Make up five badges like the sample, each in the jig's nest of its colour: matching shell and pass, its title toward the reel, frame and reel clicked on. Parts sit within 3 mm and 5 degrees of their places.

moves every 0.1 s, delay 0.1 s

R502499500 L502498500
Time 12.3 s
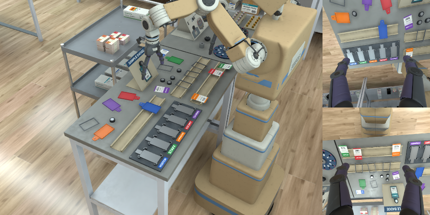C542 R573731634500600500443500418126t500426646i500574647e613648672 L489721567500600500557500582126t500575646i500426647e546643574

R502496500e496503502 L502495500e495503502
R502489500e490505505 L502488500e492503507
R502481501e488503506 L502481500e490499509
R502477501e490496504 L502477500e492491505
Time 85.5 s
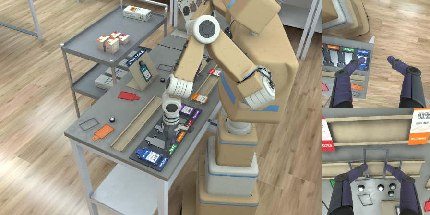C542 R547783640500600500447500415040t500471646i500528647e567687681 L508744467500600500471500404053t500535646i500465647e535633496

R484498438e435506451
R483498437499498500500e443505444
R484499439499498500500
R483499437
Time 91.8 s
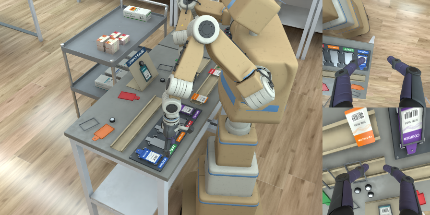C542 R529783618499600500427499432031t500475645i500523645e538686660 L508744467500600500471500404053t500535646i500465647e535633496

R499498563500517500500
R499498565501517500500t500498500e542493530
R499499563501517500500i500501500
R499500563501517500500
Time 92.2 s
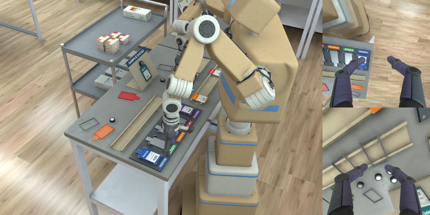C542 R528783645500600500412499452041t500471646i500529647e557684676 L508744467500600500471500404053t500535646i500465647e535633496

R499501561501516500500
R500504557501515500500
R500508548501513500500
R500512532501510500500
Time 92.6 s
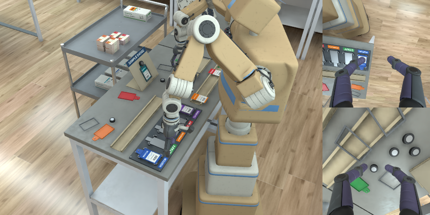C542 R527785670500600499404500473042t500471646i500529647e569684683 L508744467500600500471500404053t500535646i500465647e535633496

R500513515501506501500
R501508505
hold
R501499499501500500500
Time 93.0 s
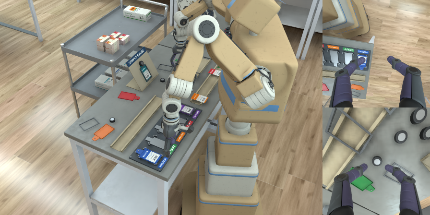C542 R527790677500600500402500480042t500471646i500529647e570687683 L508744467500600500471500404053t500535646i500465647e535633496

hold
hold
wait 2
R501497498
R501497497
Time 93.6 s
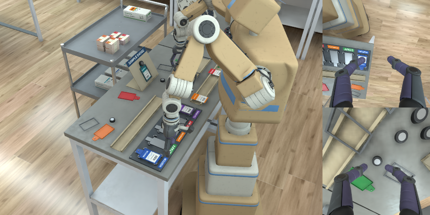C542 R527790677500600500402500480042t500471646i500529647e570687683 L508744467500600500471500404053t500535646i500465647e535633496

hold
hold
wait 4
R500503498
R500508498
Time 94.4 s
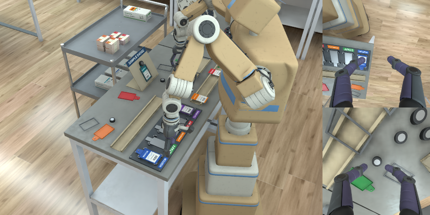C542 R527790676500600500402500480042t500471646i500529647e570687683 L508744467500600500471500404053t500535646i500465647e535633496

R500511498
R501511498e490502496
R500509498e490501496
R500507499e493504497
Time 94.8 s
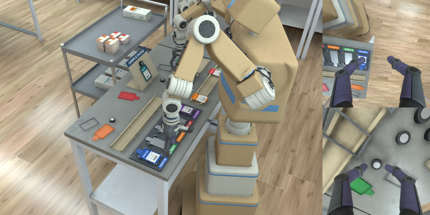C542 R526795676500600500402500480042t500471646i500529647e567688681 L508744467500600500471500404053t500535646i500465647e535633496

R501504498
hold
R501500499499500500500
hold
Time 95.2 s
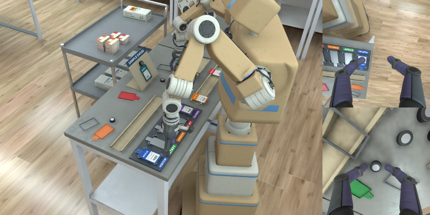C542 R526797675500600500402500480041t500471646i500528646e566689681 L508744467500600500471500404053t500535646i500465647e535633496

Ri500501501
Rt500506500i500495501
Rt500512500i500489500
R502500499t500512500i500488500
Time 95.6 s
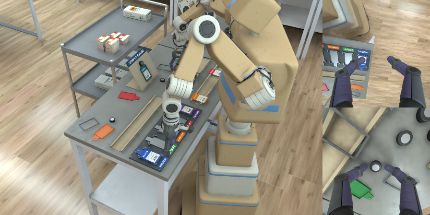C542 R526797675500600499402500480040t500471646i500528646e566689681 L508744467500600500471500404053t500535646i500465647e535633496

Rt500501500i500497500
Rt500503499i500493498
Rt500507497i500488496
Rt500509497i500486495
Rt500510497i500486496
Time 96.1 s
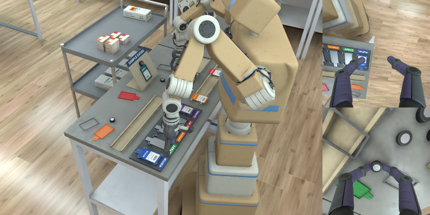C542 R526797675500600499402500480025t500480646i500521646e566689681 L508744467500600500471500404053t500535646i500465647e535633496

Rt500509497
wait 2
R502496499
R502492499
R501485499
R500481498
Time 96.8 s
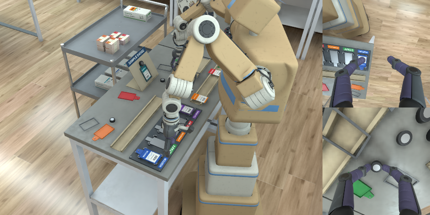C542 R526795676500600499402500480024t500480645i500521646e567689681 L508744467500600500471500404053t500535646i500465647e535633496

R501481498
R501484499
R501490500
hold
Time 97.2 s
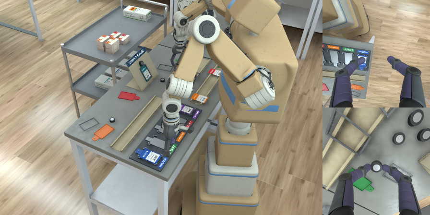C542 R526789676500600499402500480024t500480645i500521646e569686682 L508744467500600500471500404053t500535646i500465647e535633496

hold
R500495490500497500500
R499492480500494500500
R497488468501491500500
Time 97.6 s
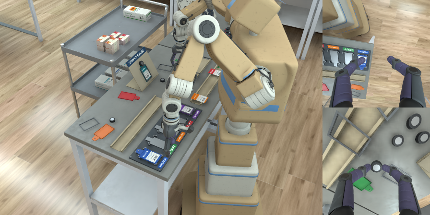C542 R526787672500600499403500476024t500480645i500521646e569685682 L508744467500600500471500404053t500535646i500465647e535633496

R496487457500488500500
R495489448500485500500e474496489
R494492442500483500500e467497484
R493496441500483500500e462498479
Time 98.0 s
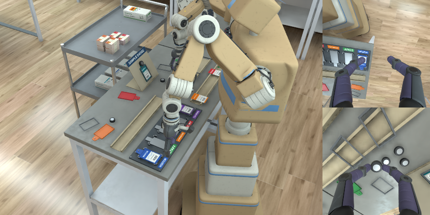C542 R524784655500600500408500460024t500480645i500521646e563684680 L508744467500600500471500404053t500535646i500465647e535633496

R494498439500483500500
R494498440500484500500
R494498440499484499500
R494499440499483499500
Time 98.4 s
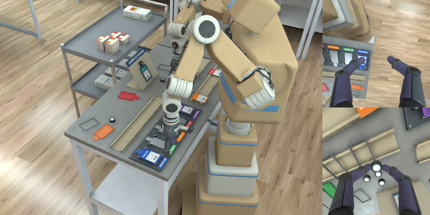C542 R521783630500600501421500439024t500480645i500521646e547684670 L508744467500600500471500404053t500535646i500465647e535633496

R494499440499483500500e463503455
R494500439500483500500e465504450
R494502440500483500500e470506449
R495506447499485500500e477508452
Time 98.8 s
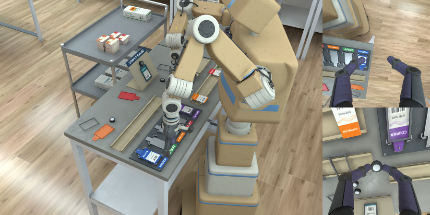C542 R518784605501600501438501422024t500480645i500521646e532686651 L508744467500600500471500404053t500535646i500465647e535633496

R496510456499487501500
R498512473500491501500
R500513486500495501500
R501508496
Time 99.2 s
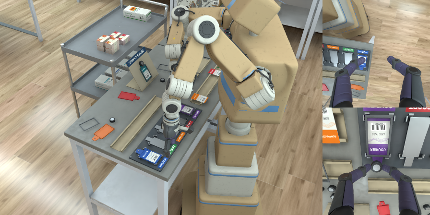C542 R517788590500600501451501413024t500480645i500521646e525689634 L508744467500600500471500404053t500535646i500465647e535633496

hold
hold
hold
hold
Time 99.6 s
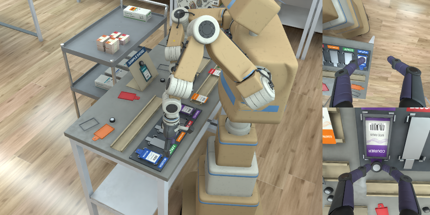C542 R517790589500600500452500412024t500480645i500521646e525691633 L508744467500600500471500404053t500535646i500465647e535633496

hold
R501499501
R501499502
hold
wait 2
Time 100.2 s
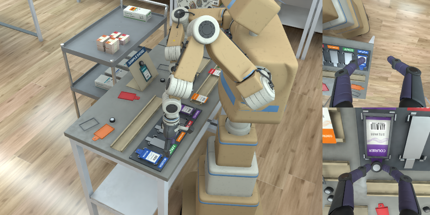C542 R517790590500600500452500412024t500480645i500521646e525691634 L508744467500600500471500404053t500535646i500465647e535633496

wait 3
R501501500500499500500
R501504499
R501505499500499500500
R501504500
hold
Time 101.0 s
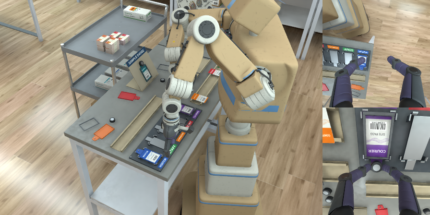C542 R517792589500600500453500412024t500480645i500521646e525692633 L508744467500600500471500404053t500535646i500465647e535633496

R501500500
hold
hold
R501502500t500512496i500481493
R501505500t500522491i500468485
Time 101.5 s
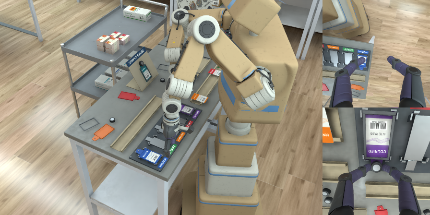C542 R517792590500600500453500412024t500480645i500521646e525693633 L508744467500600500471500404053t500535646i500465647e535633496

R501507500t500530484i500457474
R501507500t500531484
R502502500
R502497500
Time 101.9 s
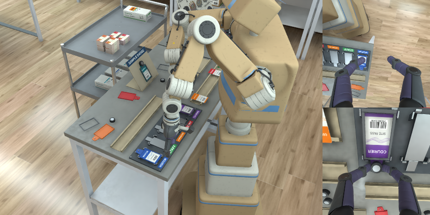C542 R516794590500600500453500412022t500481645i500520645e525694633 L508744467500600500471500404053t500535646i500465647e535633496

R502495500
R502493500499500500500
hold
R501497500
